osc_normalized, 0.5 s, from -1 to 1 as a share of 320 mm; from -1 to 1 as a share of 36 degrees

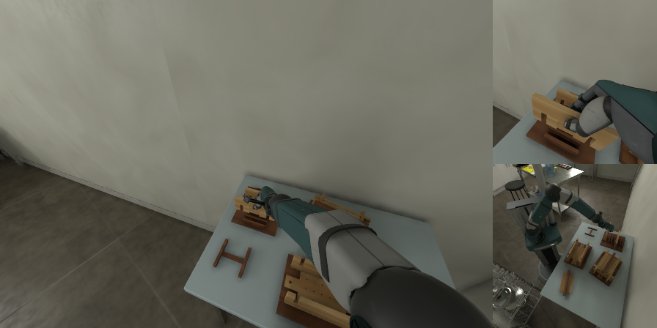R 201 640 1003, -31 32 -90, 72 70 0, 7, tips 15 33 124, 20 55 125, 4 56 125. Base. Head 65 41. Camera -24 250 1609, 32 68 -66, 90 -43 0

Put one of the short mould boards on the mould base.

[0.001, -0.001, 0.177, 0.000, 0.000, 0.000, 1.00, 0.000, 0.000, 0.000, 0.000, 0.000, 0.000, 0.000, 0.000, 0.000, 0.000, 0.000, 0.000, 0.000, 0.000]
